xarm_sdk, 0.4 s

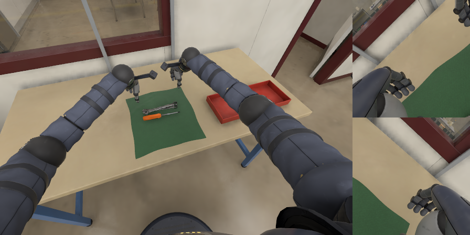R 755 -114 65, 2 0 -100, 97 23 2, 47, tips 15 16 124, 21 78 125, 4 78 125, -12 79 122, -27 80 109. L 691 85 63, 1 0 -100, -100 -4 -1, 48, tips 15 -15 124, 20 -79 126, 4 -78 125, -13 -79 122, -28 -81 110. Base. Camera 125 -12 585, 61 -10 -79, -16 -99 0
right.set_servo_cartesian([755.2, -113.8, 64.8, 178.8, 0.0, 103.2])
right.set_gripper_position(419)
right.move_thumb(15.0, 15.7, 124.1)
right.move_index(21.0, 77.8, 125.4)
right.move_middle(4.1, 78.1, 125.2)
right.move_ring(-12.5, 79.0, 121.7)
right.move_little(-27.3, 80.5, 109.2)
left.set_servo_cartesian([690.8, 85.1, 62.7, -179.4, 0.0, -87.5])
left.set_gripper_position(425)
left.move_thumb(15.4, -15.2, 124.5)
left.move_index(20.5, -78.6, 125.6)
left.move_middle(3.6, -77.7, 125.2)
left.move_ring(-12.6, -78.7, 121.7)
left.move_little(-27.5, -81.1, 109.5)
base.move(0.0, 0.0, 0.0)

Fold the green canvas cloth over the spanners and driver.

right.set_servo_cartesian([755.1, -113.8, 64.8, 178.8, 0.0, 103.2])
right.move_thumb(15.2, 15.8, 124.1)
right.move_index(21.0, 77.9, 125.4)
right.move_middle(4.1, 78.2, 125.2)
right.move_ring(-12.4, 79.1, 121.7)
right.move_little(-27.3, 80.6, 109.1)
left.set_servo_cartesian([723.0, 110.9, 62.5, -179.1, 0.4, -86.6])
left.set_gripper_position(427)
left.move_thumb(15.5, -14.9, 124.5)
left.move_index(20.5, -78.7, 125.6)
left.move_middle(3.7, -77.8, 125.2)
left.move_ring(-12.6, -78.5, 121.6)
left.move_little(-27.5, -81.3, 109.5)
base.move(-0.2, 0.0, 0.0)
